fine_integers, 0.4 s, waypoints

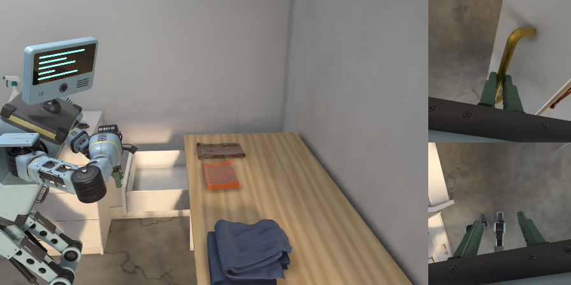R 385 -152 962, 10 3 -100, 15 -99 -1, 59. L 331 338 722, 67 -25 -70, 72 0 69, 12. Base. Camera 588 -1718 1772, 11 92 -38, 99 -11 1
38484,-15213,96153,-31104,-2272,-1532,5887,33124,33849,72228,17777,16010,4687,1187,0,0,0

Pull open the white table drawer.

38428,-15225,96171,-31104,-2274,-1542,5887,31492,33798,72330,17774,16039,4655,789,9,-2,-4
